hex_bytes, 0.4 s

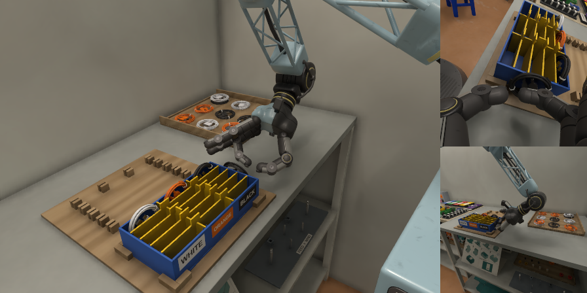R 55 415 632, -47 58 -66, -88 -24 41, 13, tips 0 -20 158, 30 115 166, 0 16 160, -30 120 161. Base. Camera 1339, -3 49 87, 100 5 0

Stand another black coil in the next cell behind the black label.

88B88E79B9766DB4B2E988008008008007FB80280080080080080A7F2800800800
